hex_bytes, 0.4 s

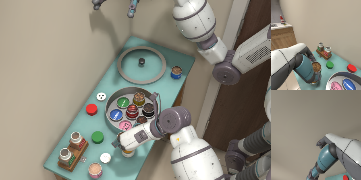R -73 782 902, -52 9 -85, -84 12 53, 119, tips 21 -14 152, 30 130 154, 6 130 155. L -43 1126 587, -32 86 39, 77 -1 64, 26, tips 22 -25 153, 22 -89 154, 9 -54 81. Camera 1248, 0 81 58, 100 0 0

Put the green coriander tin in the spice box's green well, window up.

800800800800800800000800800800800800800800800800B1FAE69CD8A47FA700E728008008008008008008007F27EF
